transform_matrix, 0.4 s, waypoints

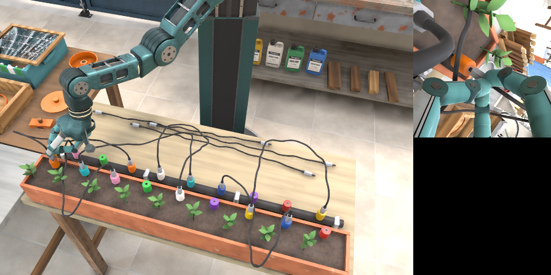R 501 -526 164, 31 -67 -67, 2 -70 71, 0, tips 0 2 143, 10 6 151, -10 6 151. Base. Camera 1106 -78 982, -63 0 -78, 0 100 0
matrix: 0.949 0.018 0.314 0.501 0.237 -0.699 -0.675 -0.526 0.208 0.715 -0.668 0.164; gripper: 0.000; thumb: 0.000 0.002 0.143; index: 0.010 0.006 0.151; middle: -0.010 0.006 0.151
base: 0.000 0.000 0.000

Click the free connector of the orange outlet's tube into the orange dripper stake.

matrix: 0.950 0.023 0.310 0.499 0.235 -0.706 -0.668 -0.523 0.204 0.708 -0.676 0.147; gripper: 0.050; thumb: 0.000 0.024 0.124; index: -0.033 -0.019 0.099; middle: 0.033 -0.019 0.098
